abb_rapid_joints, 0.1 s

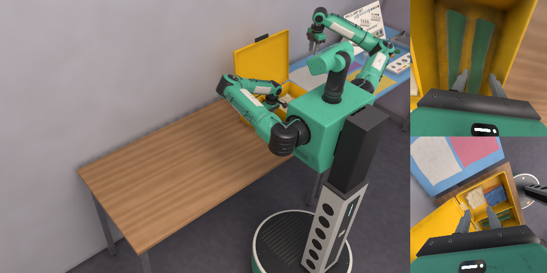R joints 98 72 -74 104 98 -112 -40, 508 -453 391, 0 -1 -100, -96 27 0, 38. L joints 94 -5 -116 88 95 -68 91, 487 -117 83, 1 8 -100, 0 100 8, 51. Torso joints 676. Base. Camera -668 1202 1519, 59 -45 -67, -61 -79 -1
T_ROB_R: MoveAbsJ [97.5,72.0,-73.7,104.3,98.0,-112.3,-40.4], vmax, fine, tool0;
T_ROB_R: g_MoveTo 37.5;
T_ROB_L: MoveAbsJ [93.9,-4.5,-116.2,88.5,94.6,-68.3,90.9], vmax, fine, tool0;
T_ROB_L: g_MoveTo 50.8;
Set_torso [676.1];
Set_base [0.0,0.0,0.0];

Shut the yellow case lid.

T_ROB_R: MoveAbsJ [96.3,72.4,-73.2,104.8,97.5,-111.7,-40.3], vmax, fine, tool0;
T_ROB_L: MoveAbsJ [93.2,-4.6,-116.5,88.1,93.9,-68.0,90.9], vmax, fine, tool0;
Set_torso [704.6];
Set_base [0.0,0.1,0.0];
